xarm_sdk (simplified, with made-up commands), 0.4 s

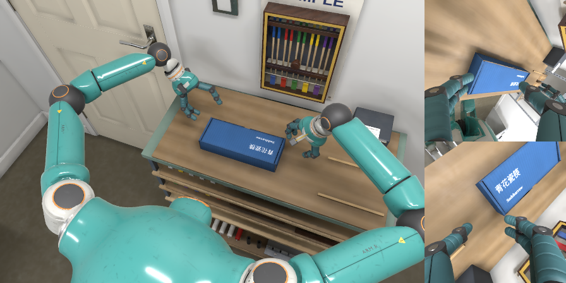R 522 -177 977, 21 35 -91, 52 75 41, 55, tips 0 -49 145, 12 24 147, -12 24 147. L 547 140 984, -4 -59 -80, 39 -75 54, 83, tips 0 50 145, 12 -45 146, -12 -56 147. Base. Camera -71 -233 1855, 48 29 -83, 39 -92 -9
right.set_servo_cartesian([522.2, -177.3, 977.1, 155.8, -1.6, 145.7])
right.set_gripper_position(374)
right.move_thumb(0.0, -48.8, 145.4)
right.move_index(11.5, 23.5, 146.9)
right.move_middle(-11.5, 24.0, 146.9)
left.set_servo_cartesian([546.9, 140.1, 983.8, 146.3, 15.1, 17.5])
left.set_gripper_position(562)
left.move_thumb(0.0, 50.0, 145.5)
left.move_index(11.5, -44.7, 146.4)
left.move_middle(-11.5, -56.3, 146.9)
base.move(0.0, 0.0, 0.0)

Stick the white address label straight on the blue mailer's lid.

right.set_servo_cartesian([526.7, -235.6, 983.0, 142.0, 2.5, 117.4])
right.set_gripper_position(294)
right.move_thumb(0.0, -36.7, 145.5)
right.move_index(11.5, 21.4, 146.9)
right.move_middle(-11.5, 21.4, 146.8)
left.set_servo_cartesian([546.7, 137.2, 984.3, 147.4, 10.4, 1.7])
left.set_gripper_position(519)
left.move_thumb(0.0, 46.6, 145.5)
left.move_index(11.5, -36.9, 146.4)
left.move_middle(-11.5, -57.3, 146.9)
base.move(-0.1, 0.1, 0.0)
